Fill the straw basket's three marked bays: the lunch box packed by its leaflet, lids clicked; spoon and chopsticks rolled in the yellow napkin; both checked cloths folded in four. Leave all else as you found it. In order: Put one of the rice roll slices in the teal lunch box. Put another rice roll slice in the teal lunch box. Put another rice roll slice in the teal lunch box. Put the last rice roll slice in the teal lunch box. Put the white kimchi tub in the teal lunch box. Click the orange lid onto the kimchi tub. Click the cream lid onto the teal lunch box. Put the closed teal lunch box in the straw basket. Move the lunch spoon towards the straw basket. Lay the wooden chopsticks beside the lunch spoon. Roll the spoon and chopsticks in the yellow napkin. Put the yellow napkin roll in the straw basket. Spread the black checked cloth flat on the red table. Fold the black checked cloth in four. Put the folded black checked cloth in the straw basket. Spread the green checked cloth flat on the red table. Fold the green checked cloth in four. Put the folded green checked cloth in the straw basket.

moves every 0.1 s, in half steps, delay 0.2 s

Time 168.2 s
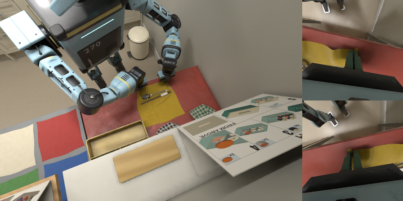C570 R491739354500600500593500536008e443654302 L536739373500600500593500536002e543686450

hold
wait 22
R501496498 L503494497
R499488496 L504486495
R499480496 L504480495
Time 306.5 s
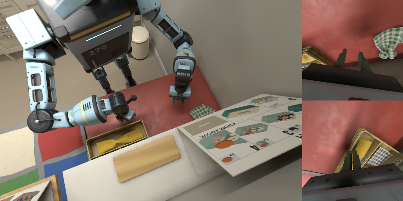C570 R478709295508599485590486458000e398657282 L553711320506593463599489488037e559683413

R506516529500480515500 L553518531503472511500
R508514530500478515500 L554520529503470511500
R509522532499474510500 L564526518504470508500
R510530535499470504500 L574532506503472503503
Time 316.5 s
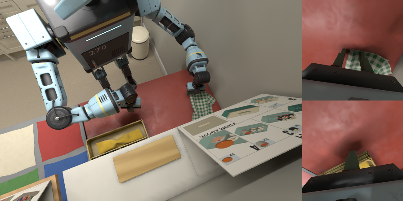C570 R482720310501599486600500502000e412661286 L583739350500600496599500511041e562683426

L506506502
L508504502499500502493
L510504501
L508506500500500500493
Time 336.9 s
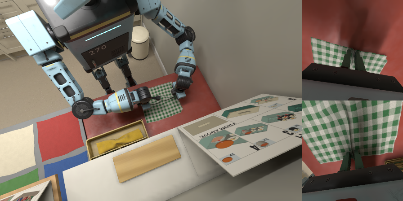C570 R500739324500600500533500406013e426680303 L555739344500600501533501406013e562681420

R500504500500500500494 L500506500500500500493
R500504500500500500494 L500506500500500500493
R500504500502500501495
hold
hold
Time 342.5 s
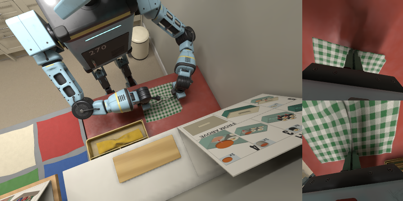C570 R500738323500600501534501406003e426679303 L555739344500600501534501406003e562681420

R502464488 L504464489
R505462478 L504462480
R506460475 L503460476
R504460474 L506460475
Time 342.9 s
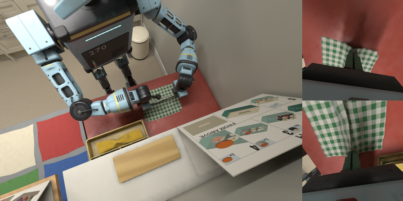C570 R500730321500600500536500407003e426676300 L556730343500600500536500407002e564678419

R504460474 L505460476
R506460473 L506460475
R509460465498500499500 L509460465498500499500
R511462457496500499500 L512462455496500499500
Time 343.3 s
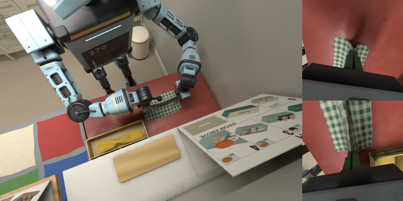C570 R501721316500600500536500407003e426671297 L557721337500600500536500407002e564675413

R513464452496500499500 L512464454497500497500
R513464452496500499500 L512464454497500497500
R512464454494500498500 L513462452494500498500
R512466455494500498500 L512464455494500498500
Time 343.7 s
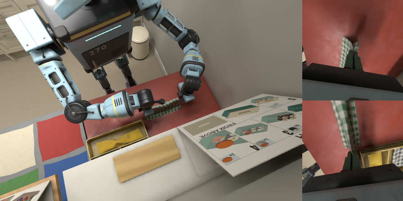C570 R504712307501600499536498407003e427665295 L559712328500600498536498407002e564672405

R508478469494500498500 L509480469494500498500
R505494485 L505496485495500496500
R504504493494500498500e499508502 L502502492
R504504495 L502504494496500499500
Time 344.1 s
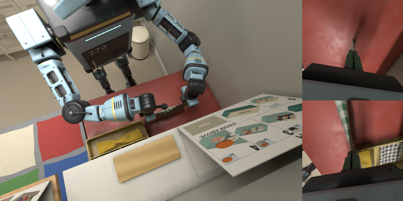C570 R506705298502600495536495407003e428659293 L561706319502600495536495407002e563668397

hold
hold
R500500500 L500500500
hold
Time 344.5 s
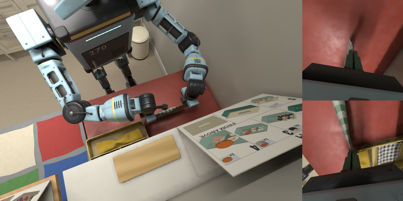C570 R506706296503600492536492407003e429660293 L562706318503600492536492407002e563668397

hold
hold
hold
hold
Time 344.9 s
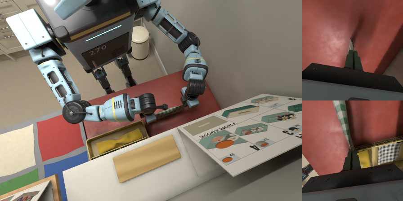C570 R506706296503600492536492407003e429660293 L562706318503600492536492407002e563668397

hold
hold
hold
hold
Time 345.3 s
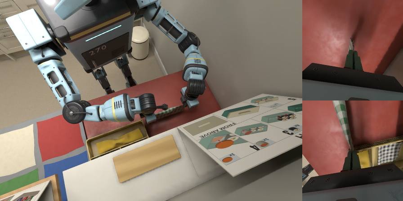C570 R506706296503600492536492407003e429660293 L562706318503600492536492407002e563668397

hold
hold
hold
hold
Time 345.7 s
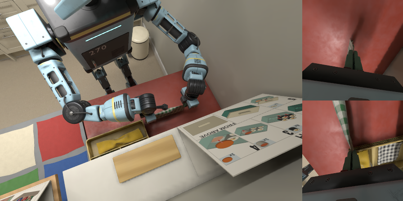C570 R506706296503600492536492407003e429660293 L562706318503600492536492407002e563668397

hold
R493516515497500497500 L495516515496500499500
R489530530493500496500 L489530530492500498500
R484532539490500497500 L484532539490500497500
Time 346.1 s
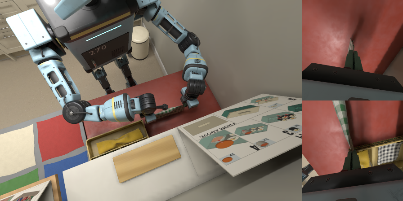C570 R506706296503600492536492407003e429660293 L562706318503600492536492407002e563668397

R485526541489500496500 L483526541489500496500
R483526543489500496500 L485526541489500496500
R483526541491500495500 L483526541490500497500
R485528535491500495500 L484526537490500497500
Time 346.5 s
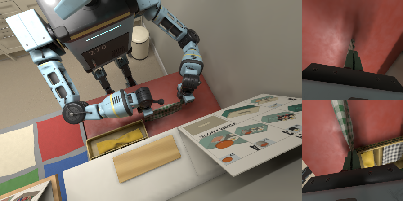C570 R503712304506599485536484408003e426665294 L559713326506599485536484408002e564673409

R487530534489500496500 L486530533489500496500
R488530532489500496500 L488530532489500496500
R488530532489500496500 L488530532489500496500e503502551
R489530530489500495500 L489530530489500496500
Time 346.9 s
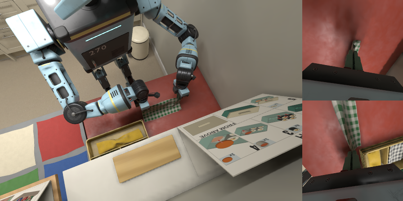C570 R500718312509597477535476410003e424669295 L556719334509597477535476410002e565677421

R488530532489500495500 L489530530489500496500
R487532534487500496500e507510513 L486532533487500496500
R487532536485500495500e514498509 L485532535485500493500
R487532536483500493500e519494508 L487534536483500493500
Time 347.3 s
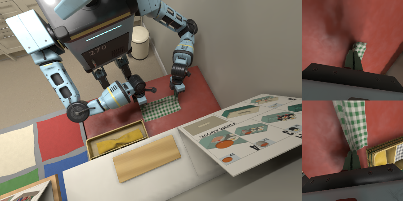C570 R498725319513594469534467412003e424674297 L553725341512594469534467412002e565677433

R486532533483500493500e522496509 L485534535483500495500
R490524526489500495500e520494508 L488524526487500496500
R493520515494500498500e515494507 L493516515
R495516509496500499500e513494506 L497514510496500499500
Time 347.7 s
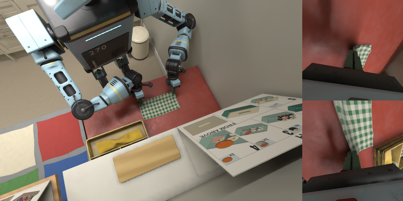C570 R495732327517589458532454417003e428673300 L550733348516589458532455417002e564677445

R496514507496500499500e511496504 L497516510496500499500
R498508506e508498502 L498508506
R499502504
hold
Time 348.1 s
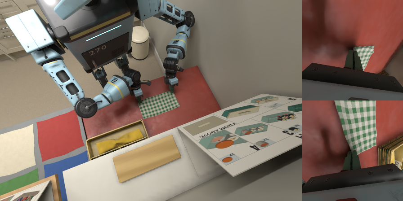C570 R493736329518587454531451419003e431672301 L549736351517587454532451419002e563678449

L500500500
R500500500500500500513 L500500500500500500513
R500500500502500501500 L499500502502500501500
R499498502506500502508 L499500502504500501515
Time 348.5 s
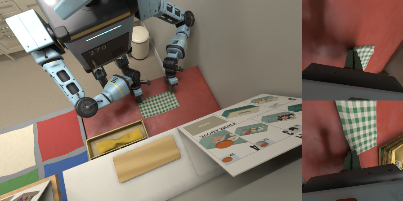C570 R493736330518587454531450419005e431672301 L549737351518587454531451419002e563677450

R495498509511500505500 L496498507511500504500
R493498517517500507500 L491498516519500508500
R494496521522500509500 L488496517522500509500
R494490519524500510504 L486490517524500510504
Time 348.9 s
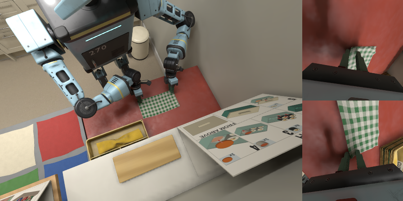C570 R493736331516590459533456416020e431672300 L548736353516590459533457416020e563677448

R495472509522500509500 L487474509522500509500
R497460503517500507500 L492462500517500505500
R500472500510500503500 L497472497510500503500
R500490500 L498490499
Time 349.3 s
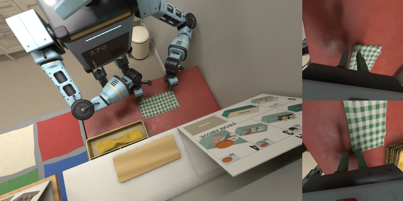C570 R492731334510596475535473410024e428671298 L545732356509596475535473410024e565677443

L499500502502500501500
hold
R503500499500498500504 L501500498500498500504
R509500490501486503500 L499498496499486504500
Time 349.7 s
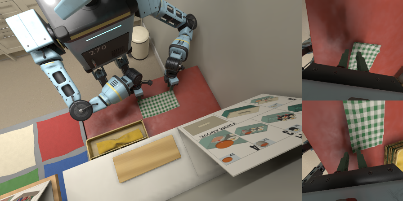C570 R491729335509597478535476410024e428670297 L545730355508597478535476409024e565676441

R515498484503472503505 L498496493497474510507
R517498480505468504500 L498498493498468512500
R519498481505466504504 L496498492499466510504
R519496479504466501500 L496496492497466510500
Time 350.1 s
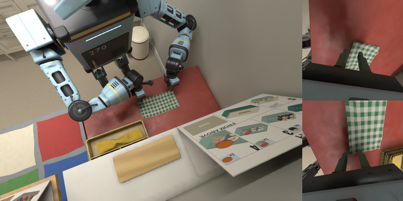C570 R494729332510598481548478415033e428668296 L545729354507597478548477415033e565677440

R519496479504466501504 L499496491496468511504
R519496481505466504500 L499496491498468512500
R519498481505466504505 L496496492499466510505
R517498480505466504500 L496496492497466510500
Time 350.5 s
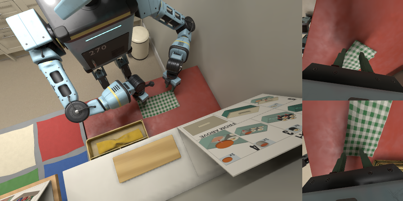C570 R498728328512598487569482430041e427664294 L544728353505597477570481431041e563680439

R517496480504466501504 L499496491497468510504
R519496481504466501500 L499496491498468512500
R519496481505466504504 L496496492496468511504
R520498483503466505500 L496498492493468508500
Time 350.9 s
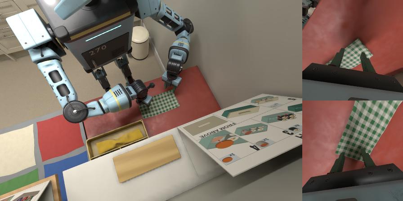C570 R502727323512599494585486450050e427661292 L544727351503597477586485452050e562682438

R519502485501466504505 L494502492492468506505
R519504487501466504500 L495502490490468505500
R519502485501466504504 L495502490490468505504
R519502485501466504500 L494500492490468505500
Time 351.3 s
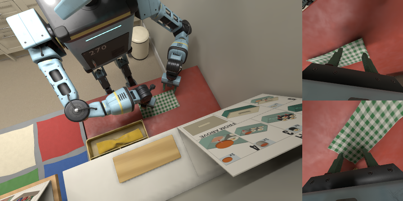C570 R506727319510600499596490473059e429659293 L542728349504596472596489475059e559685438

R519502485500466506504 L494500492490468505504
R521502488500466506500 L496502492489470507500
R519504485501468504505 L496502492487470507505
R519504485501466504500 L494502492488468505500
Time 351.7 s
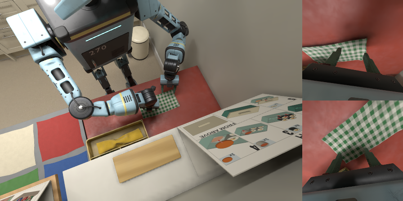C570 R510728316505600501600495499067e434657295 L541728347507594466600492501067e556689439

R519502485501466504504 L494502492490468505504
R519502485501466504500 L496502492490468505500
R519502487501468504500 L496502492490470505500
R511502493499482504500 L499500496495482503500
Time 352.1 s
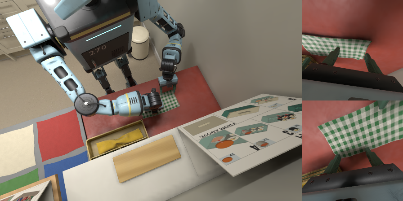C570 R515728313501600503597498525076e439656299 L540728345512591461597498525076e552693441

R503500497499494502500
hold
R500500500
R500500500 L500498500
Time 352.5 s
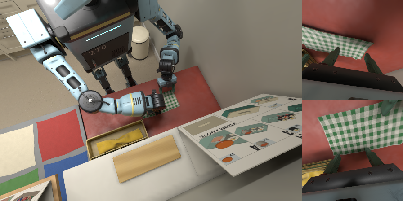C570 R517729312498600503593501536076e443656302 L540728345516590459593500536076e549696440

R501498498 L500496500498500499500
R501496498e498506487 Le509508499
Re499514477 Le513520491
Re499520470 L500500500e512532487
Re499518470 Le514534483
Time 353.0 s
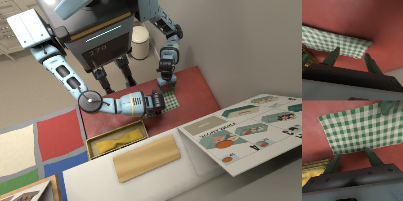C570 R517728311498600503593500536076e443656301 L540728345516589458593500536076e549696440

Re500524473 Le514538481
Re501526475 L500498500e515540479
R500498500e501524477 L500500500e513538479
R500500500e501522482 Le511534478
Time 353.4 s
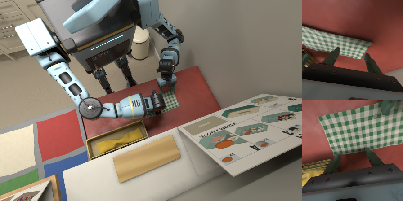C570 R517729311498600503593500536076e443662295 L540728345516590459593500536076e552704437

Re502518488 L501500498e508530481
R500502500e501514490 L500502500e507522485
Re500510494 L500502500502500501500e505514491
hold
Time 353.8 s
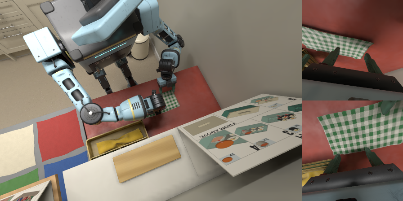C570 R517729311498600503593500536076e443667291 L540728345516590458593500536076e555712433

hold
hold
hold
hold
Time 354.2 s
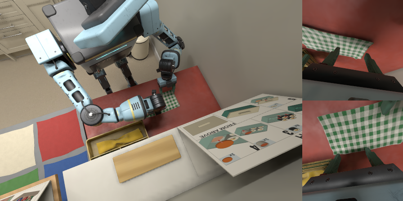C570 R517728311498600503593500536076e443668290 L540728345516590459593500536076e555714432

R522508509502502501504 L473508492496500499504
R543514515504502501508 L445516483494502498508
R551516518504502501500 L435518480494502498500
R548516515503502499500 L439516481494502498500
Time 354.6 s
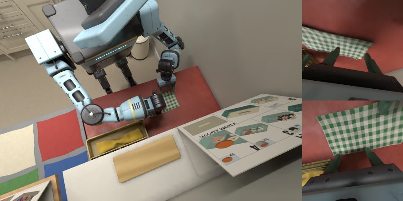C570 R518729312498600504593500536077e445668292 L537729344516589458593500536080e554715431

R532514512503502499500 L458512487
R517510507 L477510493
R510508503 L487508494
R508510500 L489506496
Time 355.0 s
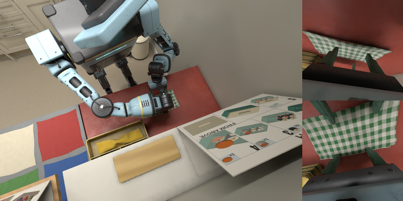C570 R528733315498600507594500534084e453670300 L525732340517587454594500535084e547721425

R506506502 L492504498
hold
hold
hold
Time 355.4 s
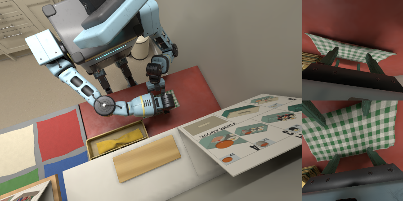C570 R530734316498600507594500534084e455671302 L523734339516588455594500535084e546722424

R497512501 L500512500
R497522503 L499522502
R499522502 L499520502
R500514500 L500512500
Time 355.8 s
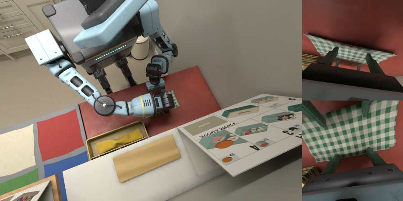C570 R530736316498600507594500534084e455671302 L523735339516588455594500535084e545722425

R500510500 L500510500
R500510500 L500510500
hold
hold
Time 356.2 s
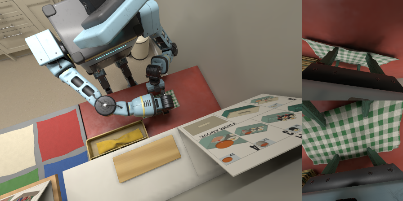C570 R530738316498600507594500534084e455673303 L523738339516587454594500534084e545722427

hold
R500508500500500500490 L500504500500500500490
hold
hold
hold
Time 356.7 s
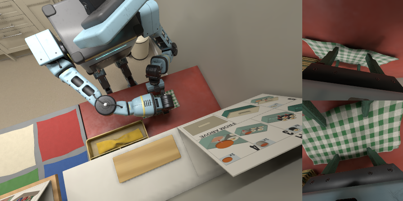C570 R530738316498600506594500534078e455673304 L523738339517587454594499535077e545722427

R498508499502500501490 L500504500501500503490
R500508500502500501490 L500504500501500503490
hold
hold
